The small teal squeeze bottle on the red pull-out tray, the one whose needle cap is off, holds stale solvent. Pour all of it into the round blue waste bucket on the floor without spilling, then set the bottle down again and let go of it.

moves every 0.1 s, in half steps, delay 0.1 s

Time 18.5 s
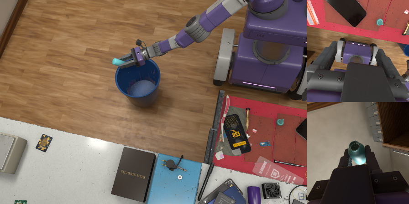C569 R421830427405511471527485405034e523766432 L614726329500600500403500524094e657648388

hold
hold
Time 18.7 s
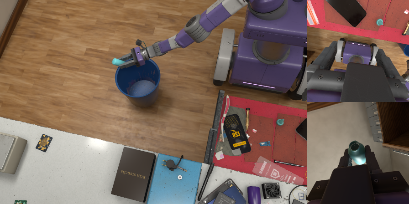C569 R421830427405511471527485405034e523766432 L614726329500600500403500524094e657648388

hold
hold
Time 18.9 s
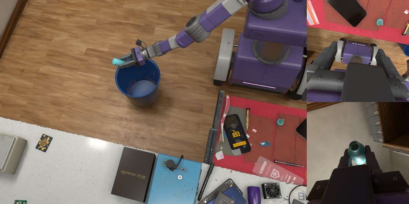C569 R421830427405511471527485405034e523766432 L614726329500600500403500524094e657648388

hold
R500500500476502493500
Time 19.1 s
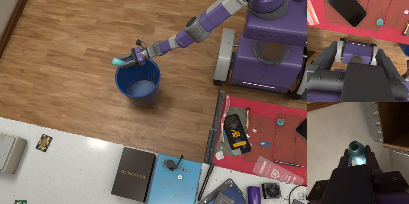C569 R421830427405511471527485405034e523766432 L614726329500600500403500524094e657648388

R500500500447504484500
R500500500425508477500
